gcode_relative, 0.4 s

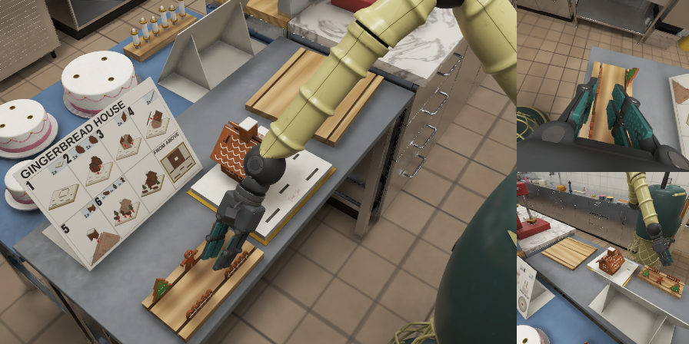R 547 379 148, -4 65 -76, 100 6 0, 26. Camera 65 692 1082, 48 -44 -76, -68 -73 -1

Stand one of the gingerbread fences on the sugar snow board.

G91 G1 X-9.0 Y36.4 Z-38.0 A-0.4 B0.0 C4.4 S26.3
